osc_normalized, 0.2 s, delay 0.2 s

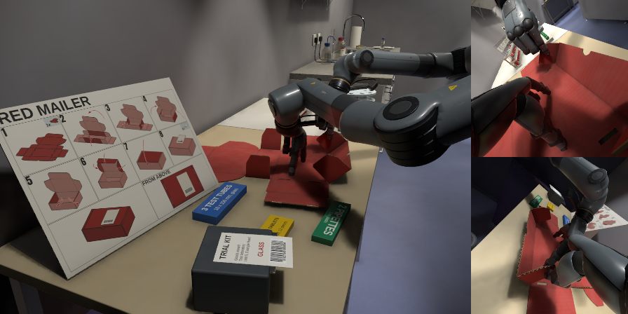R 531 -202 68, 7 3 -100, 24 97 4, 0, tips 12 40 123, 23 47 124, 6 45 64, -14 42 57. L 591 -63 17, 0 2 -100, -8 100 2, 63, tips 17 6 124, 29 -103 124, 6 -44 75, -13 -40 67. Base. Camera 354 868 404, 39 -85 -36, -91 -41 -1

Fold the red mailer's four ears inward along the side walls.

[0.035, 0.001, -0.059, -0.015, 0.010, -0.021, 1.00, 0.000, 0.000, 0.000, 0.000, 0.000, 0.000, 0.000, 0.000, 0.000, 0.000, 0.000, 0.000, 0.001, -0.002, 0.005, 0.000, 0.000, 0.000, -0.01, 0.000, 0.000, 0.000, 0.000, 0.011, -0.002, 0.000, 0.000, 0.000, 0.000, 0.000, 0.000, 0.000, 0.000, 0.001]
